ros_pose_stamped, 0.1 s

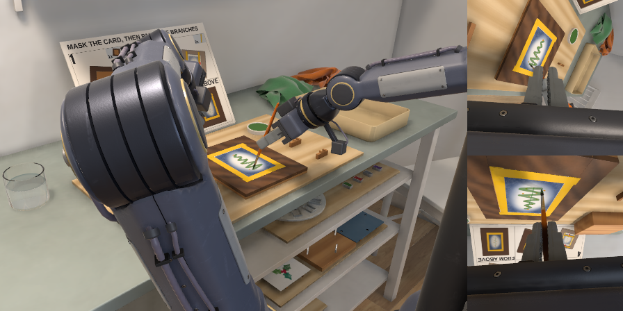R 489 -48 103, 61 41 -68, -56 83 -1, 7. L 468 109 191, 56 -50 -66, 49 -44 75, 6. Base. Camera -265 373 506, 81 -37 -45, -41 -91 3
right_pose: {position: {x: 0.4888, y: -0.0481, z: 0.1031}, orientation: {x: -0.270, y: 0.876, z: 0.113, w: 0.383}}
right_gripper: {position: 0.0068}
left_pose: {position: {x: 0.4679, y: 0.1092, z: 0.1912}, orientation: {x: 0.830, y: 0.374, z: 0.168, w: 0.378}}
left_gripper: {position: 0.0060}
base: {forward: 0.0000, left: 0.0000, turn_left: 0.000}

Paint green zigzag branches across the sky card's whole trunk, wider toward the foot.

right_pose: {position: {x: 0.4836, y: -0.0370, z: 0.1015}, orientation: {x: -0.271, y: 0.876, z: 0.117, w: 0.381}}
right_gripper: {position: 0.0001}
left_pose: {position: {x: 0.4681, y: 0.1095, z: 0.1911}, orientation: {x: 0.831, y: 0.373, z: 0.167, w: 0.378}}
left_gripper: {position: 0.0080}
base: {forward: 0.0000, left: 0.0001, turn_left: 0.000}
